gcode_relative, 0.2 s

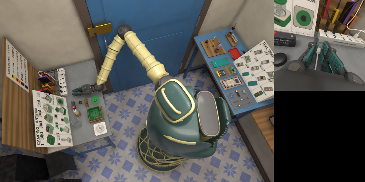R 793 -335 850, 94 8 -34, 8 -100 0, 15. Base. Camera 252 319 2322, 1 -41 -91, -100 1 -1

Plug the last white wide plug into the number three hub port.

G91 G1 X-0.1 Y-0.8 Z16.6 A0.2 B2.2 C-3.6 S0.2
